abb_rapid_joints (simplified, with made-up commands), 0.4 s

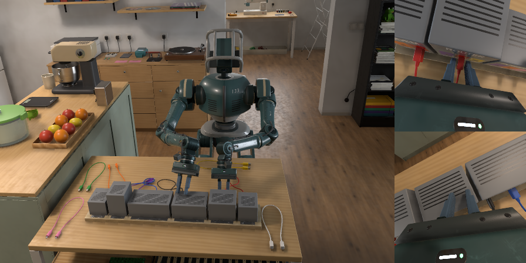R joints 68 15 -52 63 26 -79 49, 707 -169 106, 62 -15 -77, -24 -97 -1, 25. L joints 68 2 -62 58 33 -75 48, 667 8 57, 56 -2 -83, -2 -100 1, 22. Torso joints 303. Base. Camera 1988 46 1020, -89 -10 -44, -9 100 -4
T_ROB_R: MoveAbsJ [67.5,15.3,-52.2,63.2,26.1,-78.9,48.6], v10, fine, tool0;
T_ROB_R: g_MoveTo 25.1;
T_ROB_L: MoveAbsJ [68.0,1.8,-62.3,57.7,32.5,-75.5,47.8], v10, fine, tool0;
T_ROB_L: g_MoveTo 21.7;
Set_torso [303.3];
Set_base [0.0,0.0,0.0];

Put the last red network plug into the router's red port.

T_ROB_R: MoveAbsJ [66.7,14.7,-51.9,60.8,27.5,-77.8,47.9], v40, fine, tool0;
T_ROB_R: g_MoveTo 24.7;
T_ROB_L: MoveAbsJ [68.1,2.0,-62.2,58.6,32.5,-76.2,48.1], v10, fine, tool0;
Set_torso [302.1];
Set_base [-0.3,0.2,0.0];
